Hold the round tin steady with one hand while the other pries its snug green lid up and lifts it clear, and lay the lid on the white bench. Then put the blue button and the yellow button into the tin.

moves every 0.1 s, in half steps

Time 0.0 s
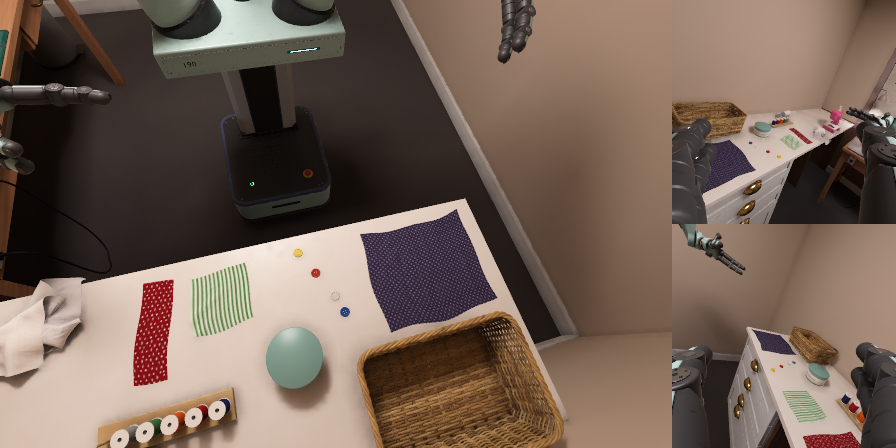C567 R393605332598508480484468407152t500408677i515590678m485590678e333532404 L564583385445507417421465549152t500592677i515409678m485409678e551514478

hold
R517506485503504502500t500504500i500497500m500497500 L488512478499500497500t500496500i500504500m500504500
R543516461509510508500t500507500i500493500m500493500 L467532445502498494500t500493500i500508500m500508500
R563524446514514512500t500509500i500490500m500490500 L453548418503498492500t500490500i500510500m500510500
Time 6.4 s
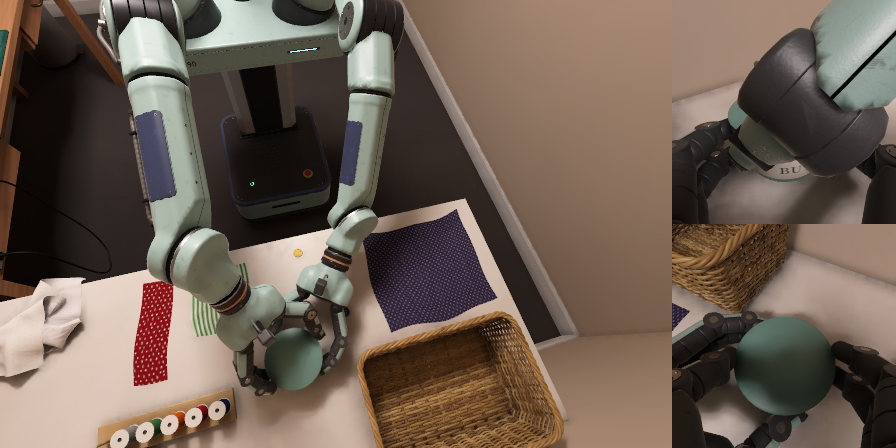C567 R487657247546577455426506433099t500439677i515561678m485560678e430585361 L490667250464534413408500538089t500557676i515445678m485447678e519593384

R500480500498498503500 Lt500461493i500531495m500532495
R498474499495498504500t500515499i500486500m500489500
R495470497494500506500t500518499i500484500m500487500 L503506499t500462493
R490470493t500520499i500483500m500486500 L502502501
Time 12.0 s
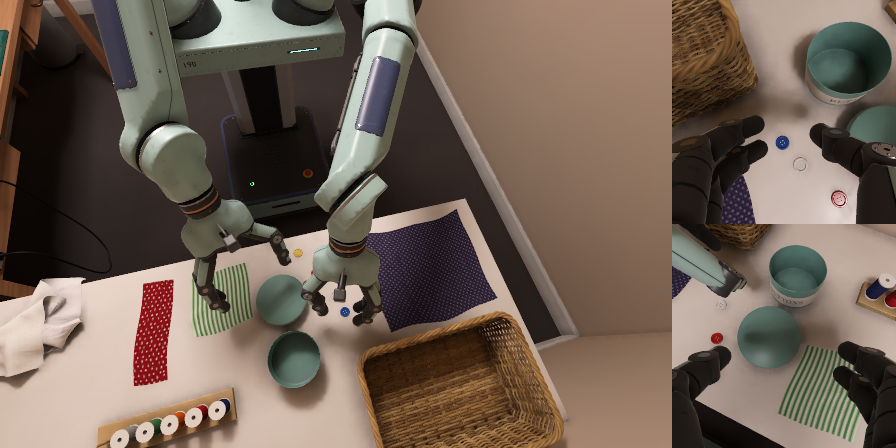C567 R465650282530584455418498442117t500429677i515569678m485569678e431540383 L510658268503589454401509510045t500538677i515471678m485472678e523580386

R449476519499532504500 L480508494501504498500t500489500i500506500m500506500
R452478518499530504500 Lt500489500i500506500m500506500
R472486513501520503500 Lt500489500i500504500
R489494505 Lt500490496i500510497m500510497
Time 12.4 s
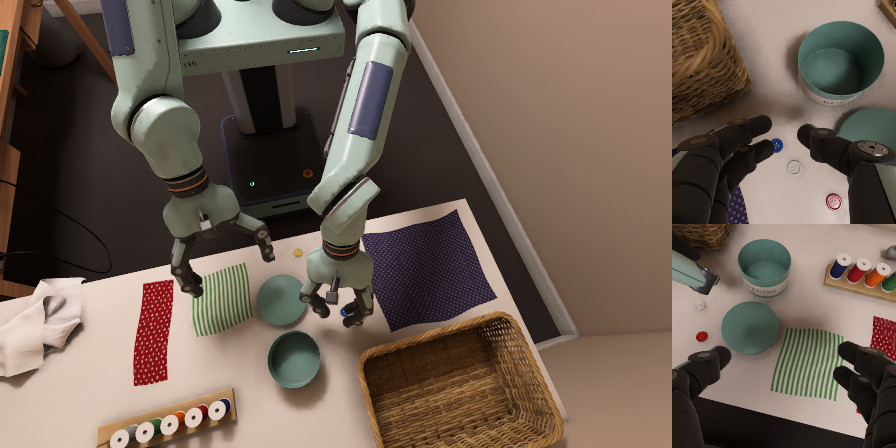C567 R457646285520585451410497457117t500429677i515569678m485569678e436535391 L509658267503589455401509511024t500525677i515478678m485479678e521582385

Lt500499500i500502500m500501500
Lt500499500m500501500
Lt500489497i500507498m500507498
Lt500500501i500499500m500498500
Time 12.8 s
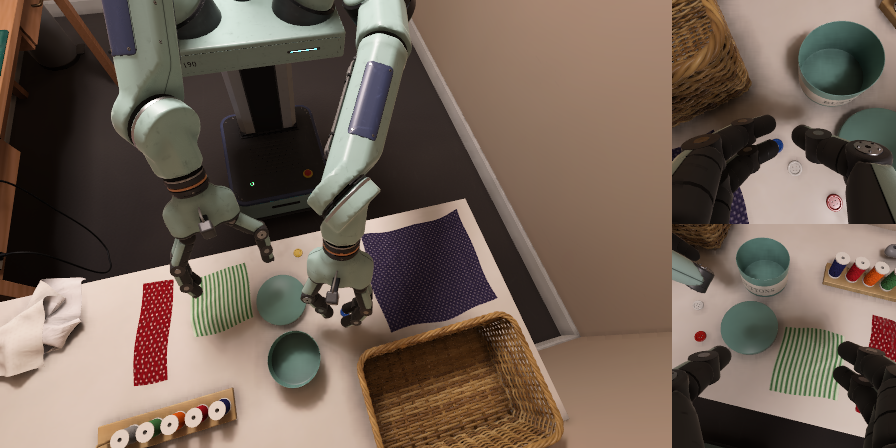C567 R457646285520585451410496457117t500429677i515569678m485569678e436535391 L509658267503589455401509511010t500517674i515484677m485485677e521582385

L500510500t500502502
L500526500t500505502
L500536500
L500534500
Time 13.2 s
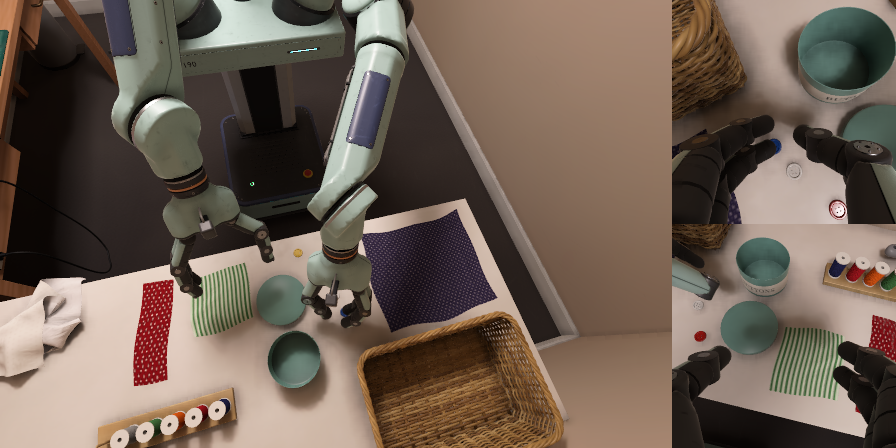C567 R457646285520585451410496457117t500429677i515569678m485569678e436535391 L509664267503589455401509511019t500522677i515480678m485480678e521585385

L500526500
L500520500
L500514507
L502506518
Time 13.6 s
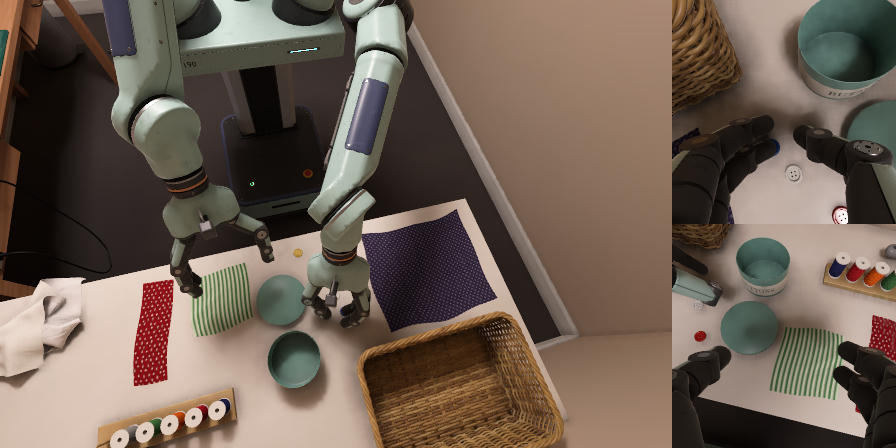C567 R457646285520585451410496457117t500429677i515569678m485569678e436535391 L509667268504589454401509511019t500522677i515480678m485480677e521586385

L502504533
L501504542m500499501
L502504547
L503504553
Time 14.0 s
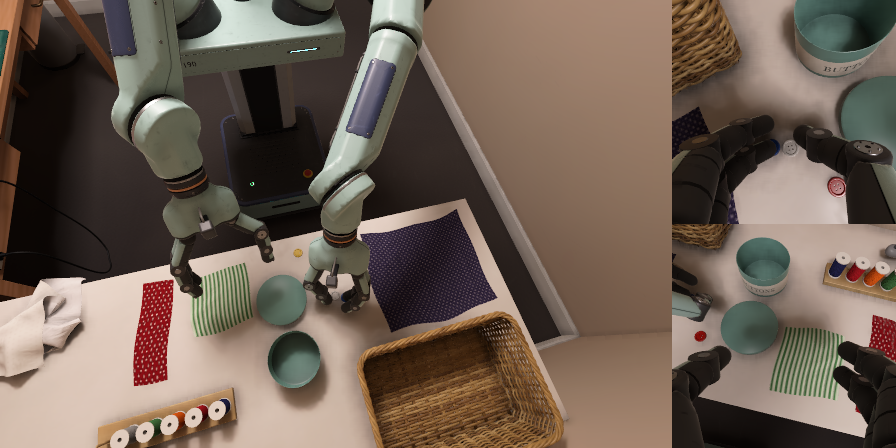C567 R457646285520585451410496457117t500429677i515569678m485569678e436535391 L509667276504589454401510511019t500522677i515480678m485480677e528577388

L504504555m500499501
L503504557e522448524
L504504555m500499501
L503504553m500499502
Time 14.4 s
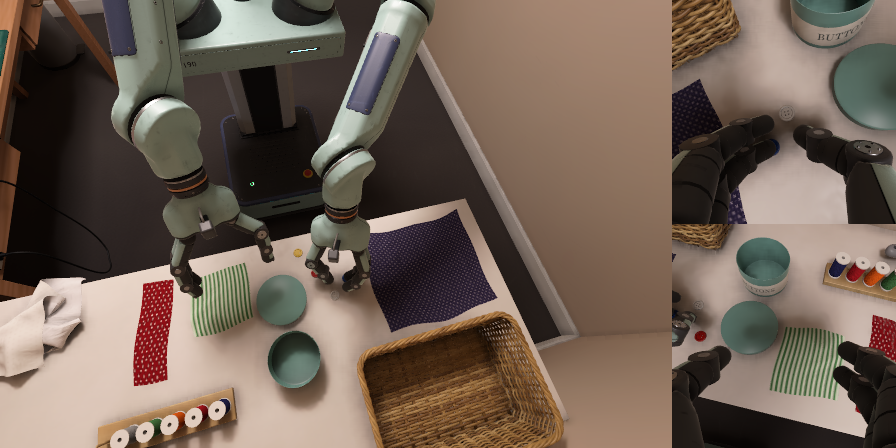C567 R457646285520585451410496457117t500429677i515569678m485569678e436535391 L510667287504589454401510511020t500522677i515480678m485479678e533566394

L502504547
L502506540
L501500527
L500490514
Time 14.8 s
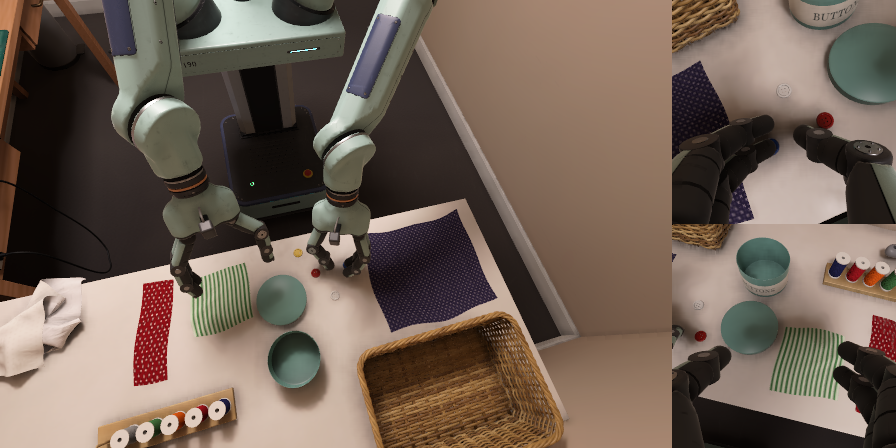C567 R457646285520585451410496457117t500429677i515569678m485569678e436535391 L510666294504589454401510511020t500522677i515480678m485479679e535560397

L505486503509500501500m500499500
L510486499521500502500m500500499
L512494501529500503500
R501500498 L510496499533500505500
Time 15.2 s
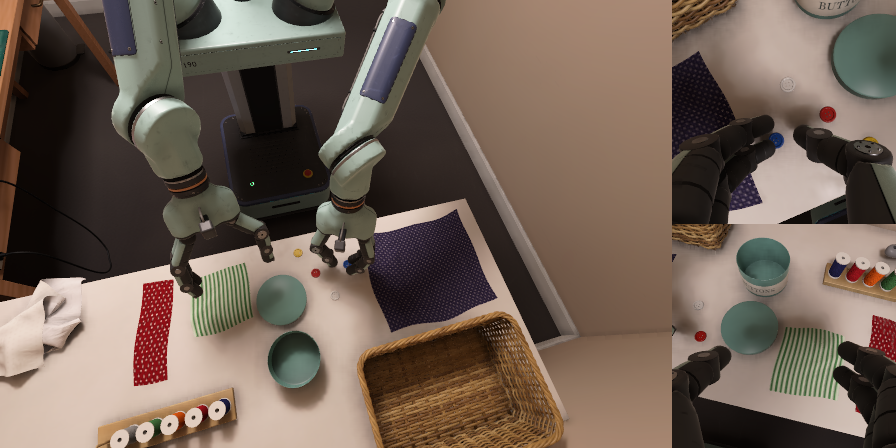C567 R457646285520585451410496457117t500429677i515569678m485569678e436535391 L512664295502595468401506512020t500522677i515480678m485479678e536564396

L512496501533500505500
L512496501531500504500
L509498501528500502500
L507498500523500501500e459560471
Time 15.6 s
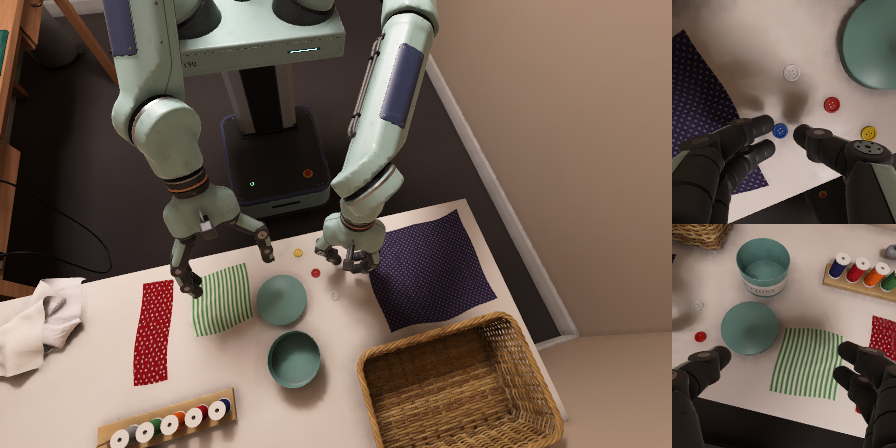C567 R457646285520585451410496457117t500429677i515569678m485569678e436535391 L514664295499599489401501513020t500522677i515480678m485479678e530575390

L507498500521500502500
L509500501519500501500
L505500503513500499500
L501500503506500499500
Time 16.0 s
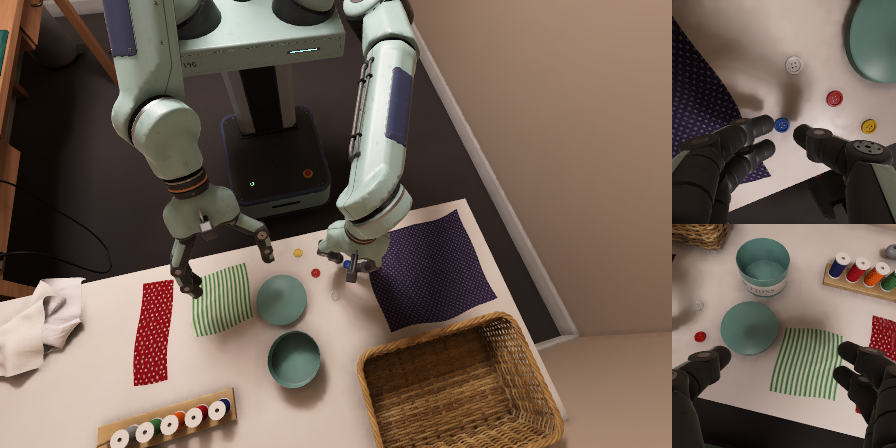C567 R457646285520585451410496457117t500429677i515569678m485569678e436535391 L515664296498600500401498513020t500522677i515480678m485479678e521586385

L502498501
hold
hold
L501516498e504520498
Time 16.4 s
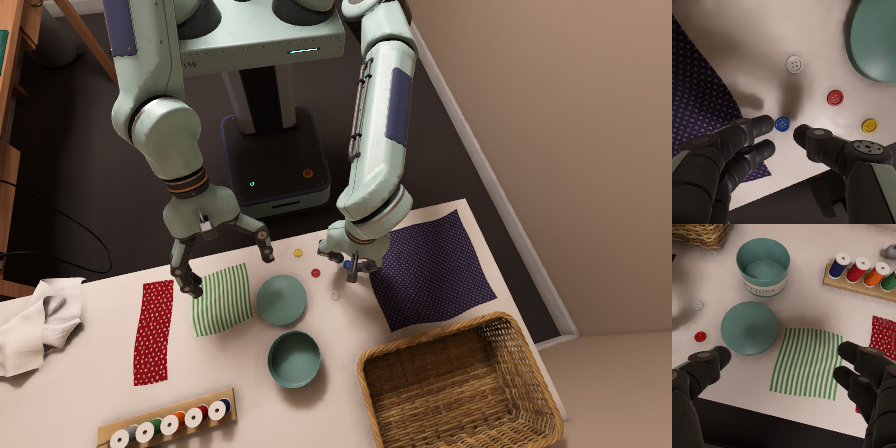C567 R457646285520585451410496457117t500429677i515569678m485569678e436535391 L515664296498600500401498513020t500522677i515480678m485479678e521587385

L504530498e503532495
L504532498e502528497
L501520498e504514501
hold
